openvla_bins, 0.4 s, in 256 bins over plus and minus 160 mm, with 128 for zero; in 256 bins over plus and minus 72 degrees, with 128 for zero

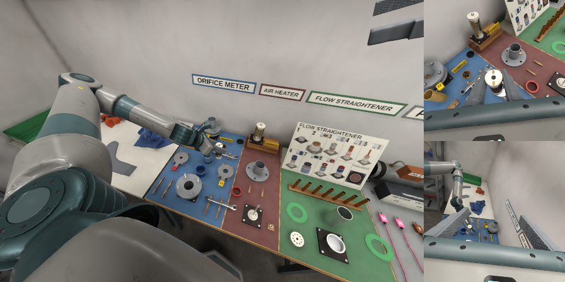R 322 -232 269, -73 -16 67, 53 -74 41, 128. L 48 36 715, 62 24 74, 49 63 -61, 35. Base. Camera 768, 0 -70 -71

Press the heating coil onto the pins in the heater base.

128 128 128 128 128 128 255 178 174 89 128 147 146 50 128 128 128
